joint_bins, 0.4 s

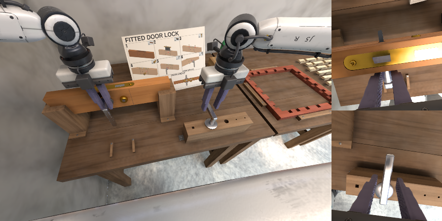R joints 105 53 -106 111 -81 84 55, 417 -235 138, -4 0 -100, 3 -100 0, 40. L joints 117 31 -121 97 113 -72 58, 470 157 156, -1 0 -100, 4 -100 0, 18. Torso joints 359. Base. Head -10 53. Camera 143 -12 519, 59 -10 -80, -17 -99 0

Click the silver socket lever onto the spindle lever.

122 128 126 128 122 123 129 80 128 128 128 128 128 128 128 1 128 128 128 128 128 128
